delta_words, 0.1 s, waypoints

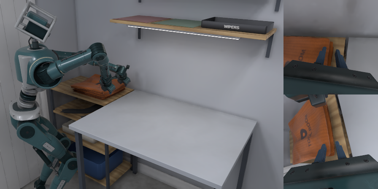R -226 729 1816, -1 74 67, 76 44 -48, 30. L -123 728 1982, 5 70 72, 77 44 -47, 30. Base. Camera 1601, 1 38 92, 100 -2 0

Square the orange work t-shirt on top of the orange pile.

R right 1 up 1 near 1 tipright 1 L right 1 up 1 tipright 1 B500500500
